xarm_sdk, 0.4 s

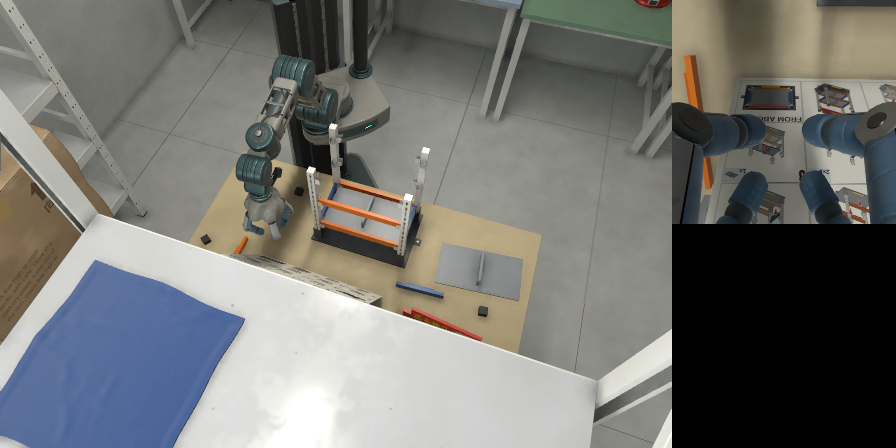R 520 -357 242, 0 1 -100, 100 5 0, 42, tips 0 -31 158, 31 0 158, 0 30 158, -31 0 157. Base. Camera 1327 -415 1481, -51 16 -85, 36 93 -4
arm.set_servo_cartesian([520.0, -356.7, 242.5, 179.9, -0.4, 92.8])
arm.set_gripper_position(223)
arm.move_thumb(0.0, -30.7, 157.7)
arm.move_index(30.9, 0.0, 157.5)
arm.move_middle(0.0, 30.4, 157.7)
arm.move_ring(-30.8, 0.0, 157.2)
base.move(0.0, 0.0, 0.0)

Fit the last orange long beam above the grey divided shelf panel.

arm.set_servo_cartesian([463.7, -451.3, 209.7, 179.9, -0.1, 92.7])
arm.set_gripper_position(222)
arm.move_thumb(0.0, -31.4, 157.4)
arm.move_index(30.9, 0.0, 157.8)
arm.move_middle(0.0, 31.1, 157.7)
arm.move_ring(-30.7, 0.0, 157.2)
